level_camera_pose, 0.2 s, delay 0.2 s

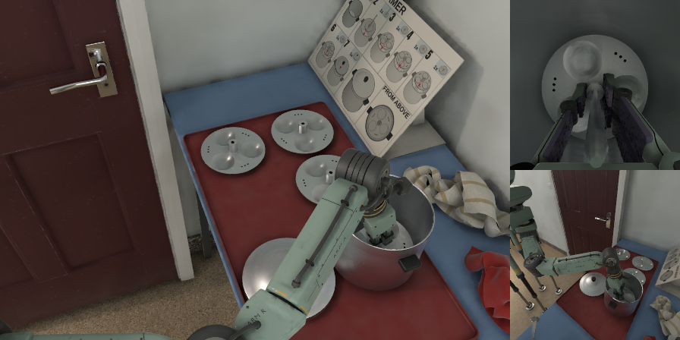R 240 847 566, 28 95 15, 47 0 -88, 20. Camera 914, 0 75 66, 100 0 0
R560712392528595515547500412020

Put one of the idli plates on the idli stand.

R560713392529595515547500412037
